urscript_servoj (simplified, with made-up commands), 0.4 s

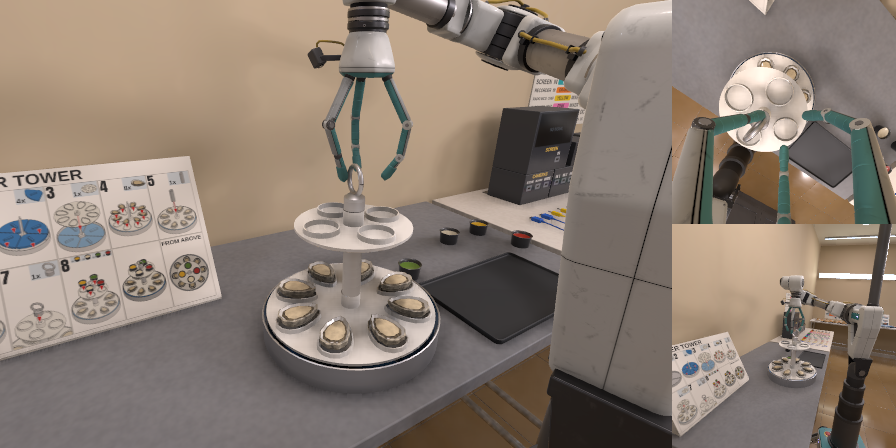R joints 107 40 -83 112 -73 101 -10, 402 -87 1102, 0 0 -100, -10 -99 0, 64, tips 0 -39 200, 33 19 199, -33 19 199. Torso joints 346. Base. Camera 14 366 1253, 65 -66 -38, -71 -71 1
servoj([1.8710, 0.7020, -1.4517, 1.9492, -1.2783, 1.7642, -0.1825])
rq_move(161)
set_thumb([0.000, -0.039, 0.200])
set_index([0.033, 0.019, 0.199])
set_middle([-0.033, 0.019, 0.199])
set_torso([0.346])
set_base([0.000, 0.000, 0.0000])

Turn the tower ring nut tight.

servoj([1.8716, 0.7178, -1.4499, 1.9620, -1.2755, 1.7659, -0.1884])
rq_move(166)
set_thumb([0.000, -0.034, 0.199])
set_index([0.032, 0.019, 0.199])
set_base([0.000, 0.000, 0.0003])
